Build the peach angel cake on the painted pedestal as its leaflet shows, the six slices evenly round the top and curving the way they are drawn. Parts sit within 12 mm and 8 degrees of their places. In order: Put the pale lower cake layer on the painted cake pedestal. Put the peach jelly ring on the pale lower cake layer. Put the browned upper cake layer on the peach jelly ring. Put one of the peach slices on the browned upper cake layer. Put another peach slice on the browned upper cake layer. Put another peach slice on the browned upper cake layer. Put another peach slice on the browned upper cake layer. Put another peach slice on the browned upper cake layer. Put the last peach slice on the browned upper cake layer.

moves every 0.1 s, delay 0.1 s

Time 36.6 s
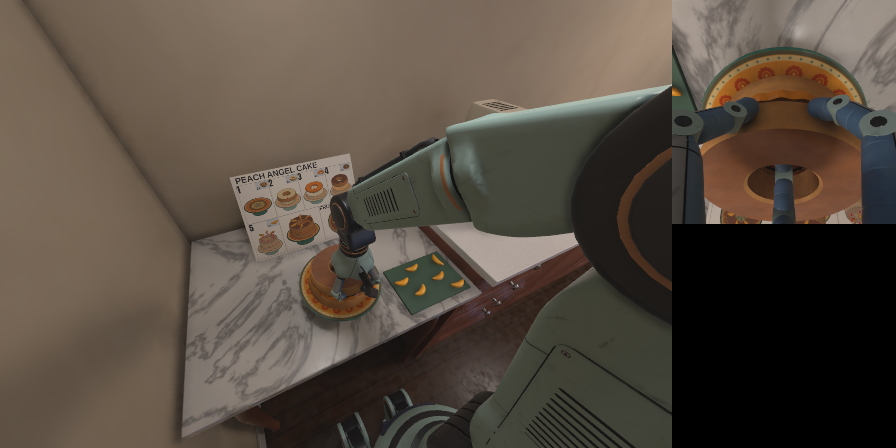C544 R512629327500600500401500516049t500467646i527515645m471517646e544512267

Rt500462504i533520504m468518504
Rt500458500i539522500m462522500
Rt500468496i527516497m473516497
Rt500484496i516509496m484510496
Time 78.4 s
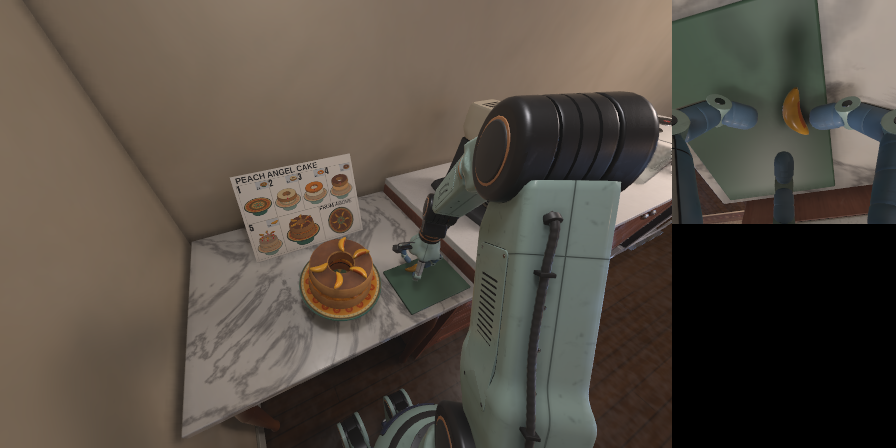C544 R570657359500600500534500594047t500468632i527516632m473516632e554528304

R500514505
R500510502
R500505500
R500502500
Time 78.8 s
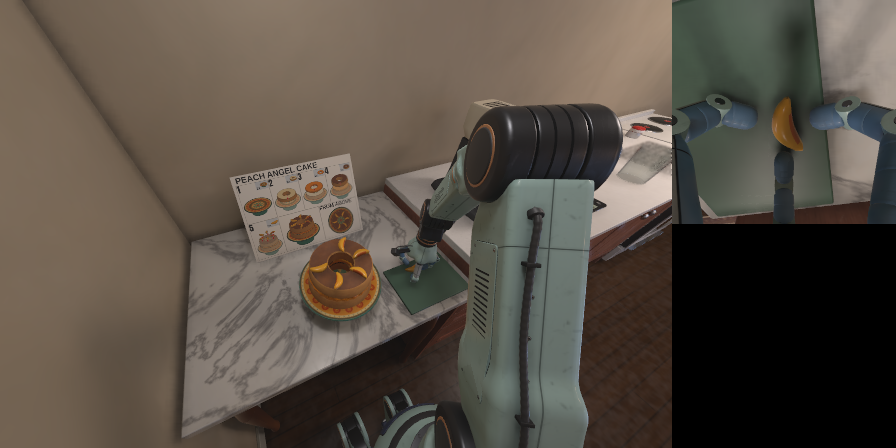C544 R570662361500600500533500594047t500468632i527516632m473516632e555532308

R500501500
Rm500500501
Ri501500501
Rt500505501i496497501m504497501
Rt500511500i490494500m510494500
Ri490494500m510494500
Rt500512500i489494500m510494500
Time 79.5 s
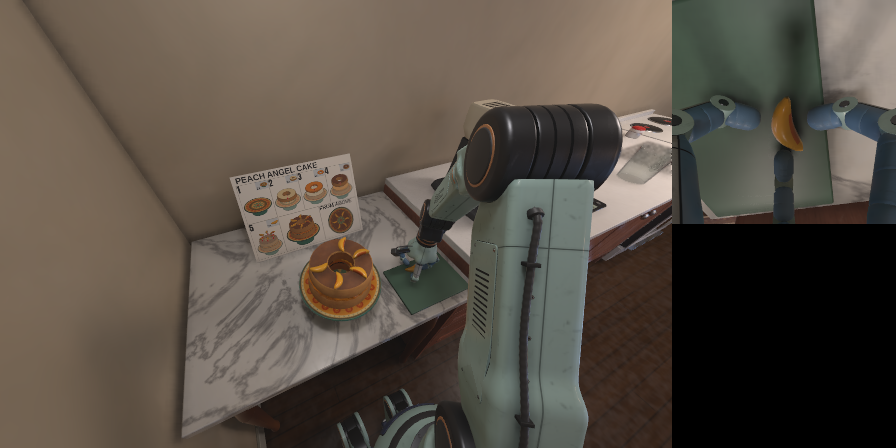C544 R570662361500600500533500594039t500473633i524514633m476514632e555532308

Rt500509500i491495500m510495500
Rt500508500i496498500m504498500
Rt500496499i499499499m501500499
Rt500496498i498498497m501500497
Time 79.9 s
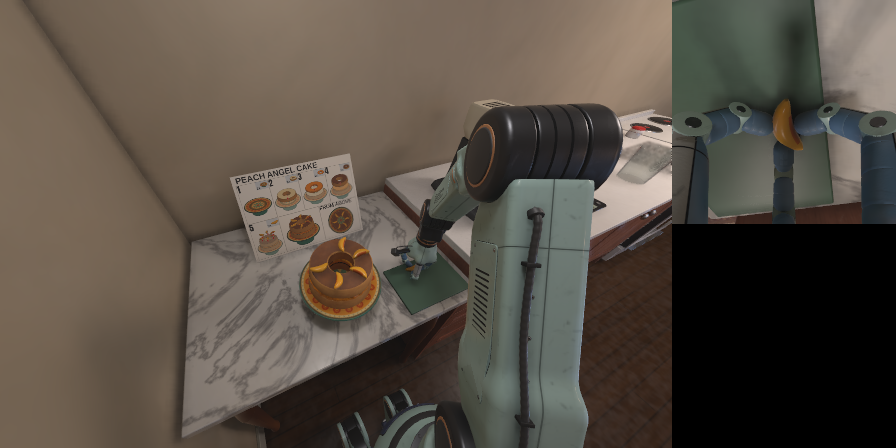C544 R570662361500600500533500594019t500483633i516509633m485508633e555531308

hold
hold
hold
R499490500
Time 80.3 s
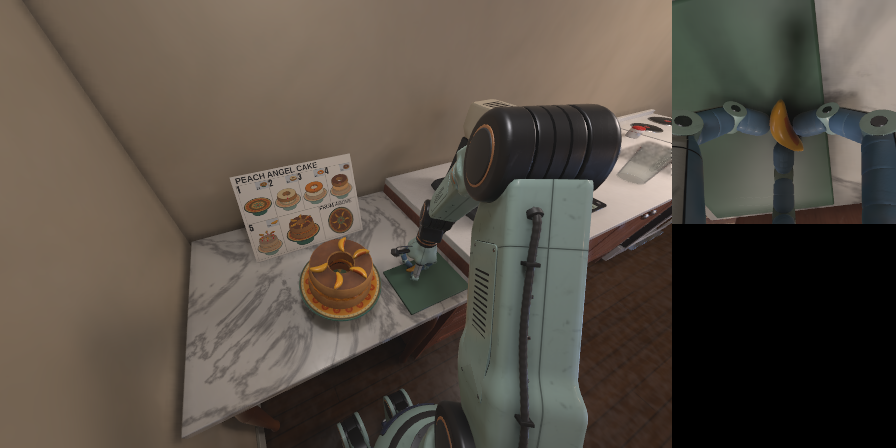C544 R570662361500600500533500594021t500479632i515508631m485508631e555532309

R497478501500502500500
R489466503500508500500
R480458504500514500500
R471453505499519500500
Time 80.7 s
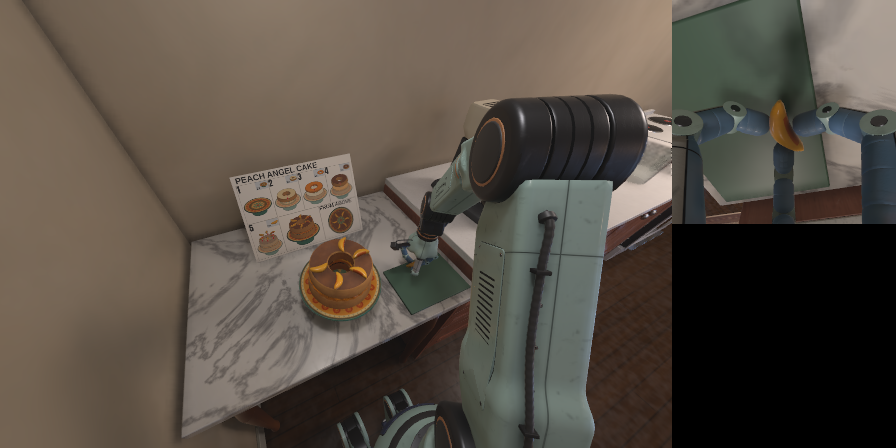C544 R567654362500600500538500592021t500479631i515508631m485508631e553528303

R464451505499522500500
R458453504500523500500
R454457502500523500500m501500500
R451463500499523500500
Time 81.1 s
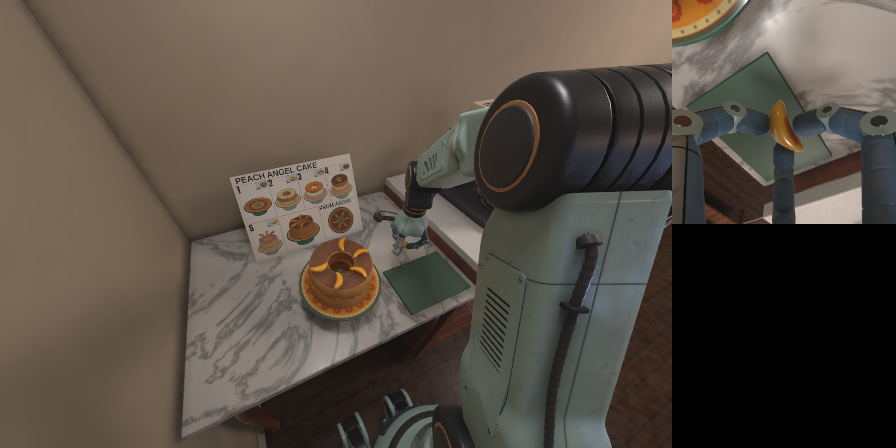C544 R552633364500600501565499576021t500479632i515508631m485508631e547521292

R447467498499523501500
R444472494500523501500
R442478490500524501500i498500500
R441488486500524501500m502499499
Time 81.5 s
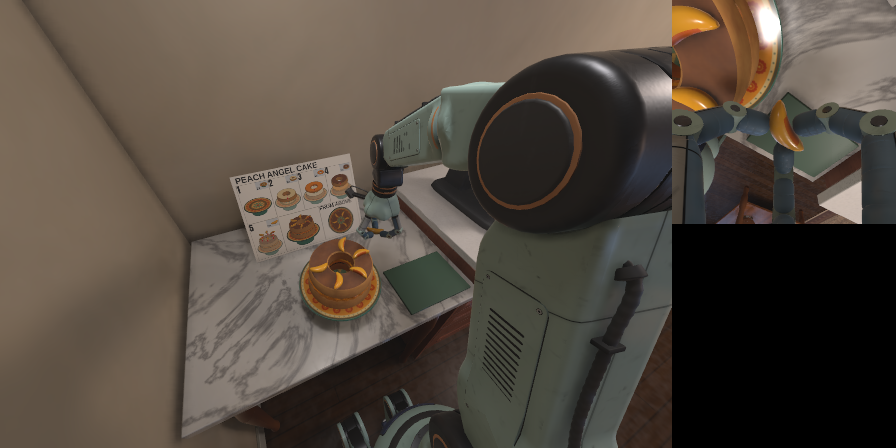C544 R529618362501600500587499550021t500479632i515508631m485509631e542518285

R442497484499523500500
R445507481499522501500
R453515481500520501500
R467519484500514501500
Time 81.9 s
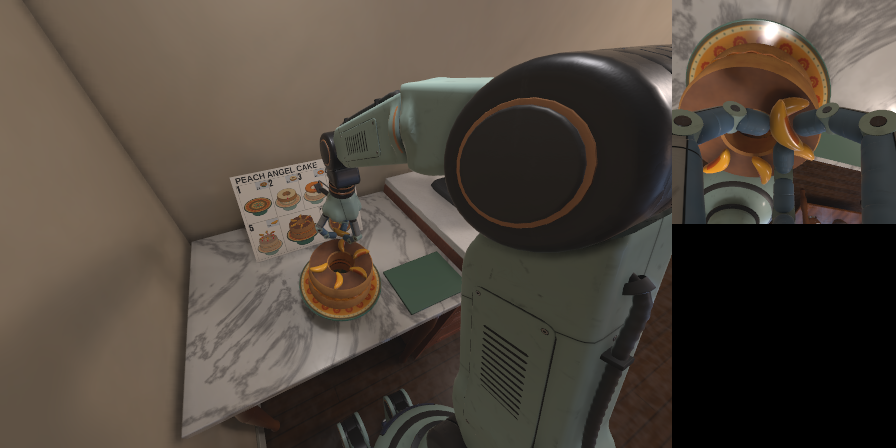C544 R505616356501600500599499517021t500479632i515508632m485508631e537518283

R481519489500508501500
R492516495
R498512499
hold
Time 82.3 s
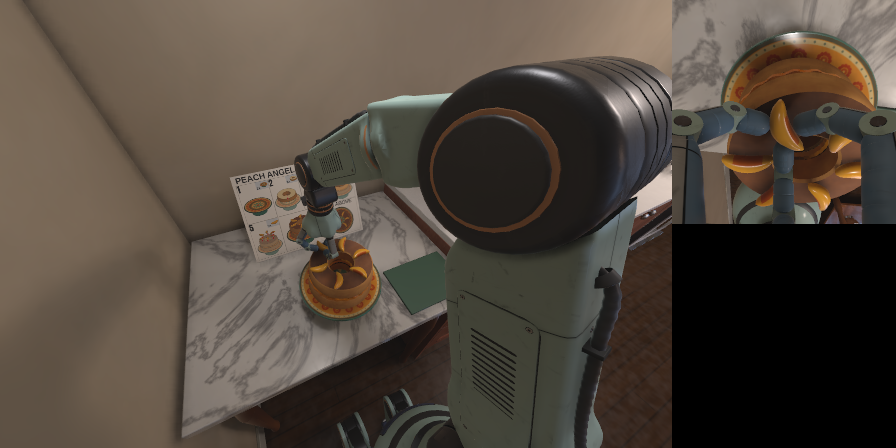C544 R495623351500600500600500503021t500479632i515508632m485508631e533519285

hold
R500500500
hold
Rm501500500
Rt500499500i500501499m499501500
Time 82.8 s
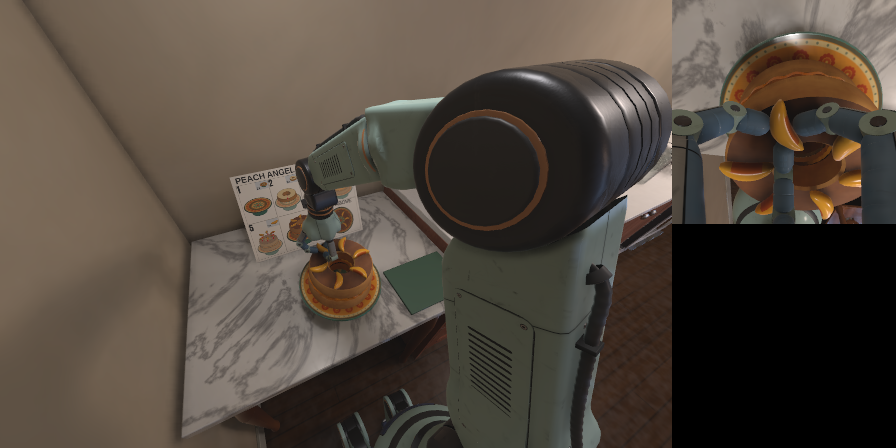C544 R494625351500600500600500503021t500479632i515508632m485508631e533520285

R500501500t500497501i504503500m495503501
Rt500495501i507505501m493504501
Rm494504501
hold
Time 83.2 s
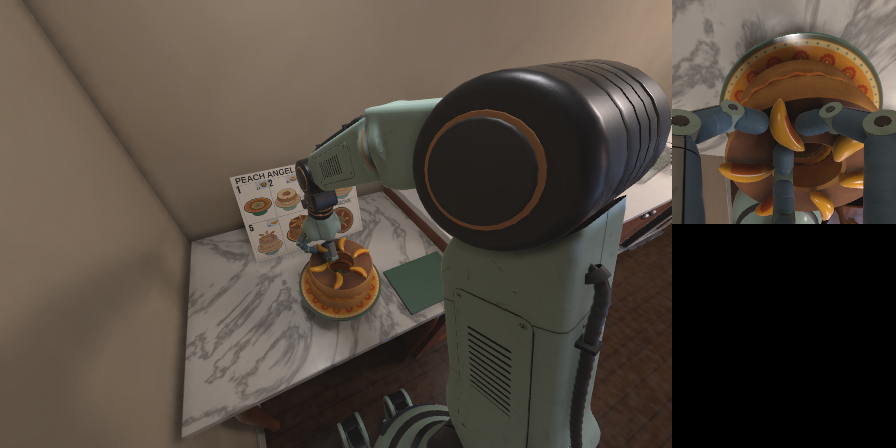C544 R494625351500600500600500503028t500476632i518510632m481510632e533520285

hold
R500491500i502501500
R499479502
R491467510
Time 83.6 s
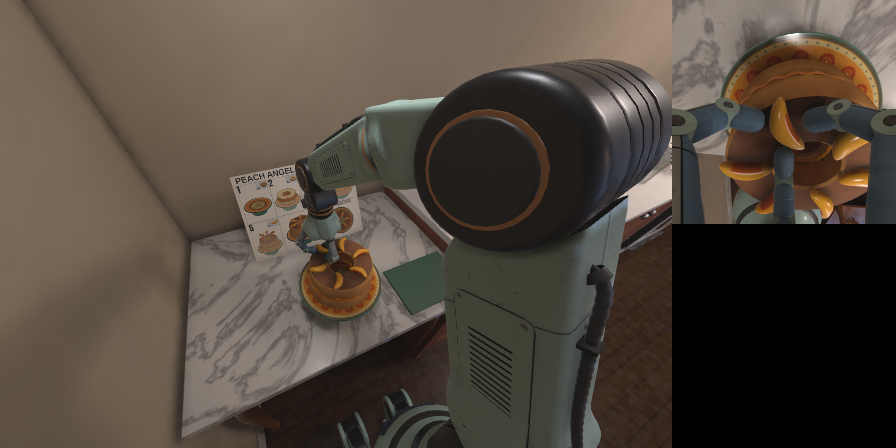C544 R494624351500600500600500503036t500474633i522513633m478513633e533519285

R483460519
R477460525
R475464527
R479473522i499500500
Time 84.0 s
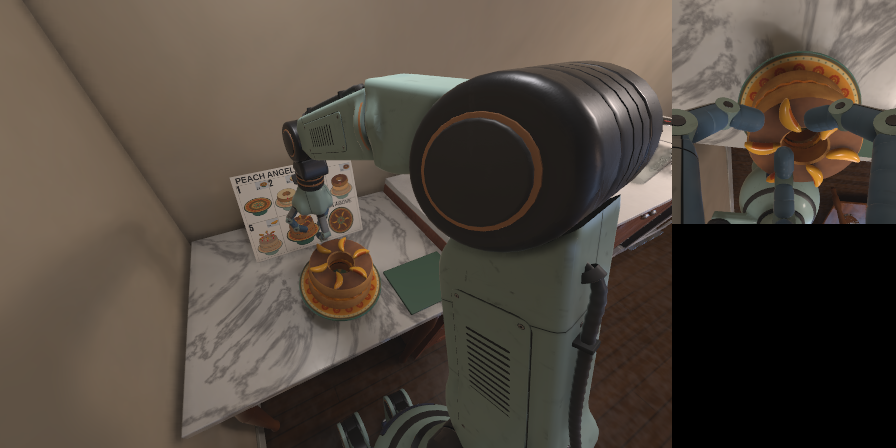C544 R488607358500600500600500503036t500474633i523513633m478513633e531521286

R486482516
R493491508
hold
hold
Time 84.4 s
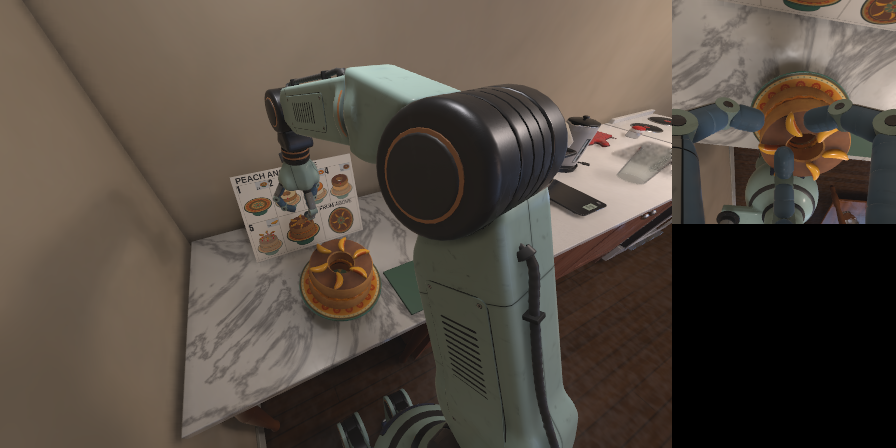C544 R482599365500600500600500503036t500474633i522513633m478513633e527524292

hold
hold
hold
hold
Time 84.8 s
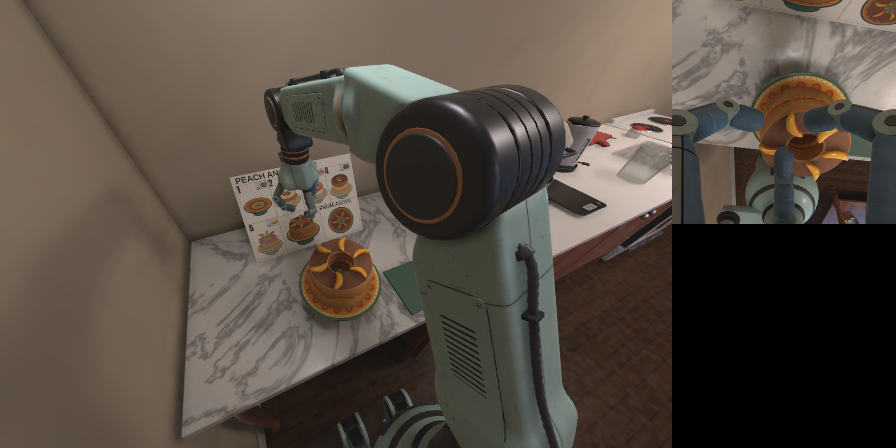C544 R482599365500600500600500503036t500474633i522513633m478513633e527524292

hold
hold
hold
hold
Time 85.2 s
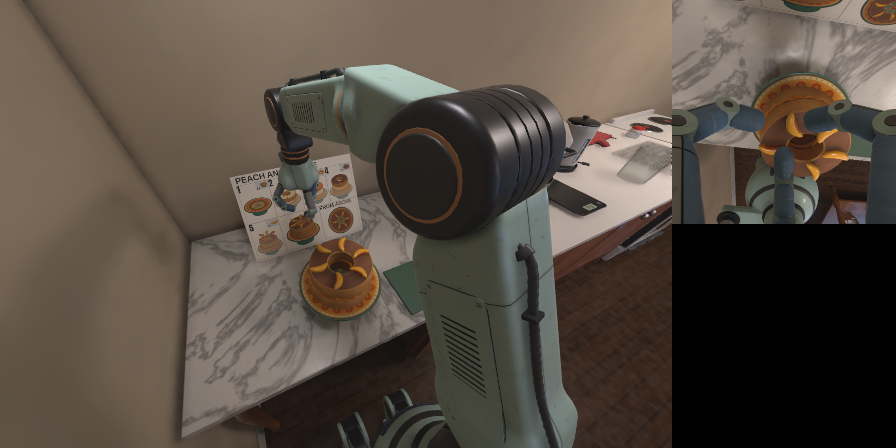C544 R482599365500600500600500503036t500474633i522513633m478513633e527524292

done
